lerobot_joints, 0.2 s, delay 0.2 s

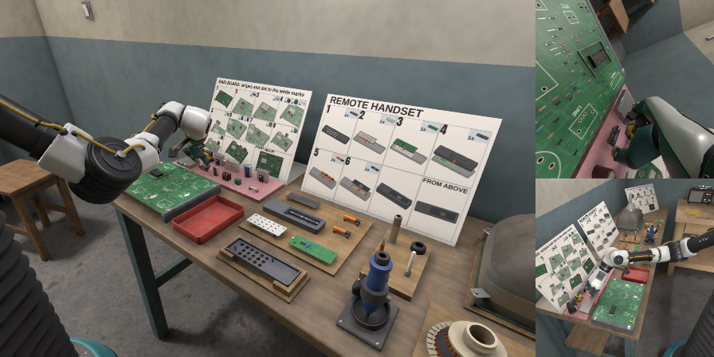R joints 15 42 85 61 -56 -70, 532 -466 46, 37 -29 -88, 61 79 0, 26, tips 15 18 124, 15 76 126, 6 44 74, -10 40 66, -21 39 60. Torso joints 299. Base. Camera -355 -707 465, 88 2 -48, 2 -100 0
{"j1.pos": 14.8, "j2.pos": 42.1, "j3.pos": 85.5, "j4.pos": 61.2, "j5.pos": -56.4, "j6.pos": -69.9, "grip.pos": 27, "thumb_x.pos": 15.2, "thumb_y.pos": 18.3, "thumb_z.pos": 124.5, "index_x.pos": 14.9, "index_y.pos": 75.7, "index_z.pos": 125.5, "middle_x.pos": 6.1, "middle_y.pos": 43.6, "middle_z.pos": 74.3, "ring_x.pos": -9.7, "ring_y.pos": 40.4, "ring_z.pos": 66.3, "little_x.pos": -21.5, "little_y.pos": 39.2, "little_z.pos": 59.8, "t1.pos": 299.4, "forward.pos": 0.0, "left.pos": 0.0, "turn_left.pos": 0.0}

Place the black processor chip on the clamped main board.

{"j1.pos": 16.2, "j2.pos": 40.5, "j3.pos": 82.1, "j4.pos": 61.2, "j5.pos": -55.9, "j6.pos": -72.8, "grip.pos": 28, "thumb_x.pos": 15.2, "thumb_y.pos": 18.0, "thumb_z.pos": 124.5, "index_x.pos": 15.4, "index_y.pos": 75.9, "index_z.pos": 125.2, "middle_x.pos": 6.1, "middle_y.pos": 43.6, "middle_z.pos": 74.5, "ring_x.pos": -9.7, "ring_y.pos": 40.4, "ring_z.pos": 66.4, "little_x.pos": -21.3, "little_y.pos": 39.2, "little_z.pos": 59.9, "t1.pos": 299.4, "forward.pos": 0.0, "left.pos": -0.1, "turn_left.pos": 0.0}
